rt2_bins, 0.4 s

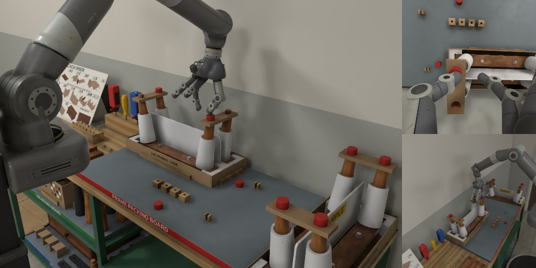R 645 36 1079, -16 3 -99, -9 99 5, 31, tips 0 -26 173, 30 124 157, 0 28 178, -30 122 159. Base. Camera -205 -923 1515, 60 70 -39, 75 -66 0

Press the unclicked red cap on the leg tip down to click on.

0 128 126 145 128 128 128 190 128 126 130 128 128 128 128 128 128 128 128 128 128 128 128
